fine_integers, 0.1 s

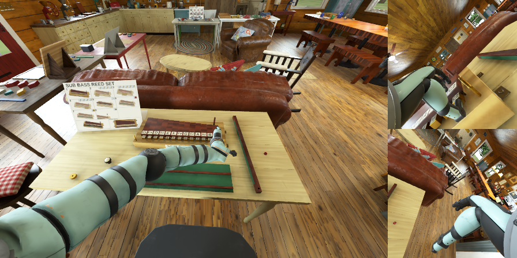R 450 -454 1309, 0 0 -100, 88 -48 0, 81, tips 13 -10 103, 18 89 104, 3 90 105. L 597 -94 870, 49 0 -87, -87 -1 -49, 27, tips 13 -12 91, 13 -65 91, 6 -37 63. Base. Camera 102 2 1450, 69 4 -72, 6 -100 0
45043,-45392,130878,-27011,-16009,-29,8060,1263,-1035,10330,1782,8898,10428,340,8962,10528,59659,-9391,86954,-19383,19267,-5132,2685,1298,-1151,9085,1324,-6527,9131,563,-3663,6253,0,0,0

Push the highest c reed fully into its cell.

45152,-45447,130820,-27011,-16006,-33,8060,1258,-1031,10331,1785,8896,10429,337,8961,10529,58490,-9288,87249,-19379,19243,-5139,2427,1398,-1451,8985,1390,-6473,9089,565,-3667,6178,1,-2,-1
